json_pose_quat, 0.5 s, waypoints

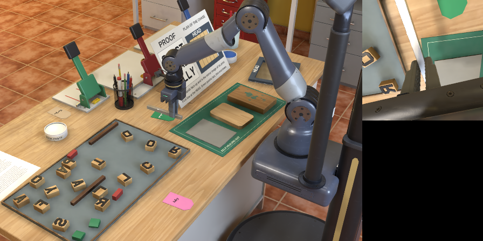R 509 137 96, 1 0 -100, 7 -100 0, 11. Base. Camera -416 1470 1189, 46 -68 -57, -83 -56 0
{"arm": {"position": [0.509, 0.137, 0.096], "rotation": [0.001, -0.999, -0.036, -0.004], "gripper": 0.011}, "base": [0.000, 0.000, 0.000]}

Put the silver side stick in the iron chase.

{"arm": {"position": [0.470, -0.001, 0.106], "rotation": [-0.002, -0.999, -0.054, -0.002], "gripper": 0.000}}
